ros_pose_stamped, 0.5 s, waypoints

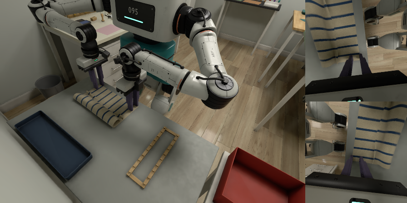R 316 -98 15, 0 0 -100, 100 -2 0, 26. L 318 132 13, -1 0 -100, -100 1 1, 26. Base. Camera 671 448 523, -60 -37 -71, -57 82 6
right_pose: {position: {x: 0.3163, y: -0.0980, z: 0.0146}, orientation: {x: -0.712, y: -0.702, z: -0.001, w: 0.001}}
right_gripper: {position: 0.0257}
left_pose: {position: {x: 0.3181, y: 0.1317, z: 0.0133}, orientation: {x: 0.703, y: -0.711, z: -0.001, w: 0.003}}
left_gripper: {position: 0.0257}
base: {forward: 0.0000, left: 0.0000, turn_left: 0.000}

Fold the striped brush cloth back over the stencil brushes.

right_pose: {position: {x: 0.3220, y: -0.0981, z: 0.0097}, orientation: {x: -0.713, y: -0.702, z: 0.000, w: 0.002}}
right_gripper: {position: 0.0188}
left_pose: {position: {x: 0.3237, y: 0.1313, z: 0.0102}, orientation: {x: 0.703, y: -0.711, z: -0.001, w: 0.003}}
left_gripper: {position: 0.0185}
base: {forward: -0.0002, left: 0.0000, turn_left: 0.000}
